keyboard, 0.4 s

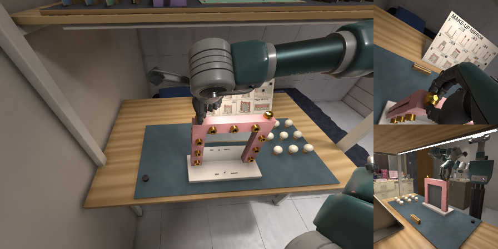R 41 305 335, 0 100 0, 17 0 99, 16, tips 15 32 124, 24 66 125, 6 62 125, -10 40 63, -21 39 57. Base. Head -17 45. Camera 592, 0 71 71, 100 0 0

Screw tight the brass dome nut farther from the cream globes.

> a2 w1 e43 x15 ring 0 0 -2 little 0 0 -2
